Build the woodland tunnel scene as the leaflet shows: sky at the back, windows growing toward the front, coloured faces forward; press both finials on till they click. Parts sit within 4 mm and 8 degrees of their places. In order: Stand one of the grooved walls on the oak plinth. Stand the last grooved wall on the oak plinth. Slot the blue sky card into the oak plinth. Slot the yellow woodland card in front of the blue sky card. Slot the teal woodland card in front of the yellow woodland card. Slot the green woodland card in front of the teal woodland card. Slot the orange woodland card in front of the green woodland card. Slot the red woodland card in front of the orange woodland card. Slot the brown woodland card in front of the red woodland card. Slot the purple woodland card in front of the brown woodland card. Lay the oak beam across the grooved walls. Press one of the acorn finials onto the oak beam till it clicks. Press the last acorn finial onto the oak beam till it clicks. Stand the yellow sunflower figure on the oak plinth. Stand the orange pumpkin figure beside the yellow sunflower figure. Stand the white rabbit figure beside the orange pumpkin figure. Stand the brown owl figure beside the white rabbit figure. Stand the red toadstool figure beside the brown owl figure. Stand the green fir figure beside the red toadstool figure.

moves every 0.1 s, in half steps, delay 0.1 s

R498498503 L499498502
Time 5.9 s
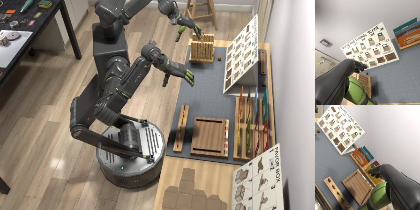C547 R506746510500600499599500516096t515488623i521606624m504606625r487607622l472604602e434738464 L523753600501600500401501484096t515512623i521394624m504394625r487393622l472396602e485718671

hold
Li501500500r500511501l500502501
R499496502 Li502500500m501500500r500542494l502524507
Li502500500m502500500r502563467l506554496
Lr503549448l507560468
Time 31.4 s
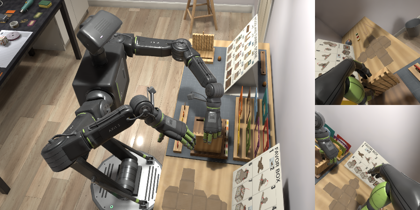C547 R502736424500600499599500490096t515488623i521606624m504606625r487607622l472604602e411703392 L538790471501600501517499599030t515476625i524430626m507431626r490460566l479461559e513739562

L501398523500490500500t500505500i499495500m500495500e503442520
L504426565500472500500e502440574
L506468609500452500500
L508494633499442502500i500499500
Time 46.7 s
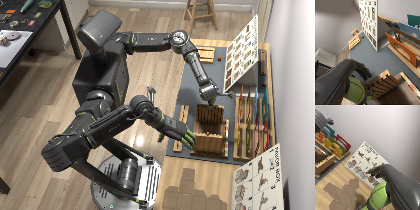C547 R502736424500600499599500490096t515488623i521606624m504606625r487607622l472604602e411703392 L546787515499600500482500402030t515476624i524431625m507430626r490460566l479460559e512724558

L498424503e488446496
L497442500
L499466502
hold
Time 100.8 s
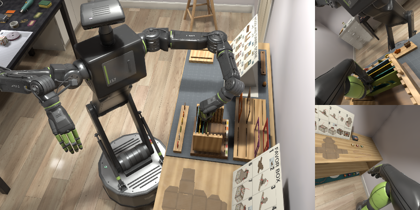C547 R405736433499600500555500416096t515488623i521606624m504606625r487607622l472604602e323703484 L539790494498599489600502497000t515462625i524450626m506447625r490458559l478460554e556738568

Lt500504500i500496501m500497500
Lt500505500i500494501m500495500
Li501493501
Lt500501500i500493501
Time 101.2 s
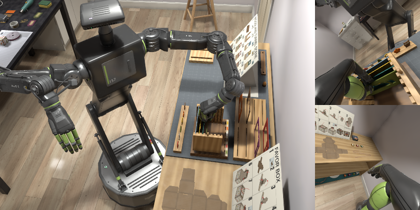C547 R405736433499600500555500416096t515488623i521606624m504606625r487607622l472604602e323703483 L540790494498599489600502497006t514467625i523448626m506443625r490458559l478460554e556738568

Lt500499500i501493501
hold
Li500494500r500500502l500500501
Lt501499500i501493500l500500503
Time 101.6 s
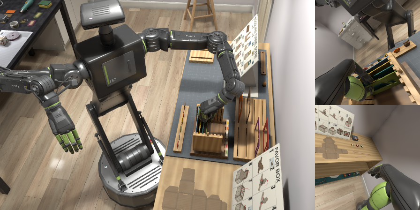C547 R405736433499600500555500416096t515488623i521606624m504606625r487607622l472604602e323703483 L540790494498599489600502497008t514467625i523446627m506442625r490458559l478460554e556738568

L500484503500498500500t501499500i501496499e501490498
L502462504500496500500i501496498r500500502e500478507
L512452511500480500500t500503500i501494499m500496500l500500502
L523462522502454501500i500495500r500500502
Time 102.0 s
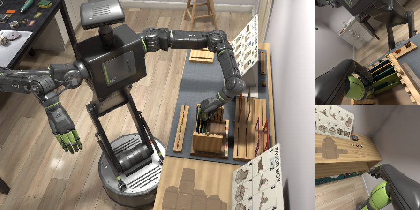C547 R405736433499600500555500416096t515488623i521606624m504606625r487607622l472604602e323703483 L541784494499599489600501503010t515466625i524440625m506441625r490458562l478460557e557735570

L535476531502436501500i500497500r500500502
L539490534500430500500r500500502
L542496534500428500500l501501501
L541498533499426502500r500501501
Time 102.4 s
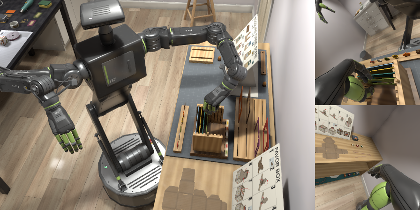C547 R405736433499600500555500416096t515488623i521606624m504606625r487607622l472604602e323703483 L548782500503599490589501545016t515469625i524437625m506438625r490458564l478460558e557734588

L539498531499428502500r500501501
L539498531500428500500r500501501l500501501
L539498531500426500500r500501501
L538498533500426500500
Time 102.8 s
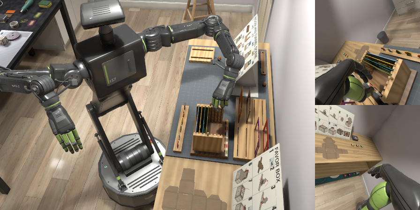C547 R405736433499600500555500416096t515488623i521606624m504606625r487607622l472604602e323703483 L558782507508599493547502588016t515469625i524437625m506438625r490460565l479461560e553735604

L538498533502426501500
L537496530502428501500
L537496530500428500500
L539498531500426500500
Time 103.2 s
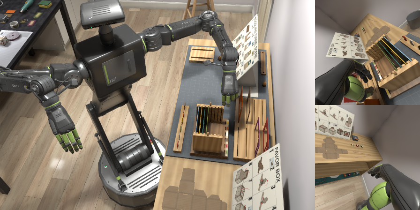C547 R405736433499600500555500416096t515488623i521606624m504606625r487607622l472604602e323703483 L567782514510600499494502600016t515469625i524437625m506438625r490460566l478461560e549736613

L539500531500428500500
L540498530500426500500
L540498530502426501500
L540500530502428501500
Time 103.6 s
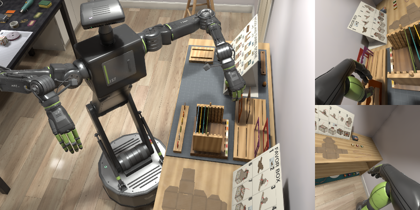C547 R405736433499600500555500416096t515488623i521606624m504606625r487607622l472604602e323703483 L576782521509600504443502582016t515469625i524437625m506438625r490460566l478461560e548736616

L540500530500428500500
L540498530500426500500
Re500500500 L539502531502428501500e514490471
L536510529503432500500
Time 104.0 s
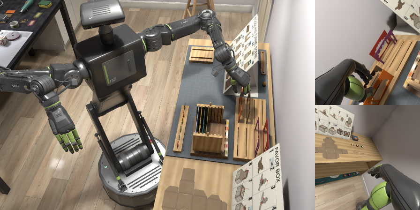C547 R405736433499600500555500416096t515488623i521606624m504606625r487607622l472604602e323703483 L584782528505600507409501542016t515469625i524437625m506438625r490460566l478461560e550735612

L527520520501450498500
L512540511502474501500
L502538504
hold
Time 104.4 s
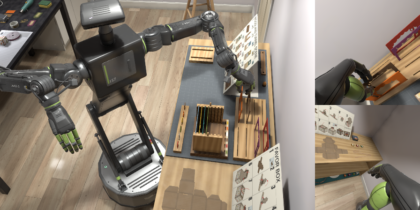C547 R405736433499600500555500416096t515488623i521606624m504606625r487607622l472604602e323703483 L588788530503600508402501519016t515469625i524437625m506438625r490460566l478461560e552735608

hold
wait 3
L497498500
hold
hold
